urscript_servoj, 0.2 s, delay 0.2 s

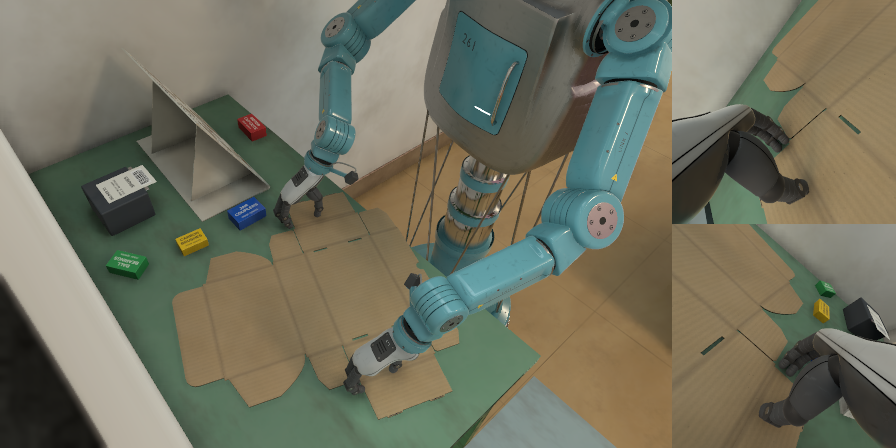R joints 52 15 -80 74 22 -69 77, 507 -67 19, -11 2 -99, 98 -15 -12, 53, tips 15 14 124, 21 83 126, 4 81 126. L joints 39 29 -29 56 41 -52 -5, 569 345 19, -12 2 -99, -98 15 12, 54, tips 15 -13 124, 21 -84 125, 4 -81 126. Torso joints 410. Base. Camera 836 637 849, -34 -58 -74, -87 49 2
servoj([0.9162, 0.2601, -1.3950, 1.2998, 0.3846, -1.2087, 1.3520]) # right
rq_move(113) # right
set_thumb([0.015, 0.014, 0.124]) # right
set_index([0.021, 0.083, 0.126]) # right
set_middle([0.004, 0.081, 0.126]) # right
servoj([0.6762, 0.5063, -0.5007, 0.9803, 0.7226, -0.9103, -0.0847]) # left
rq_move(111) # left
set_thumb([0.015, -0.013, 0.124]) # left
set_index([0.021, -0.084, 0.125]) # left
set_middle([0.004, -0.081, 0.126]) # left
set_torso([0.410])
set_base([0.000, 0.000, 0.0000])

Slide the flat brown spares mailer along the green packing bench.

servoj([0.9048, 0.3218, -1.4270, 1.3997, 0.4054, -1.1889, 1.3071]) # right
rq_move(114) # right
set_thumb([0.015, 0.013, 0.124]) # right
set_index([0.023, 0.082, 0.126]) # right
set_middle([0.004, 0.080, 0.125]) # right
servoj([0.4531, 0.6144, -0.4556, 1.3241, 0.6181, -0.9915, 0.1721]) # left
rq_move(115) # left
set_index([0.022, -0.081, 0.125]) # left
set_middle([0.004, -0.081, 0.125]) # left
set_torso([0.409])
set_base([0.000, 0.000, 0.0003])
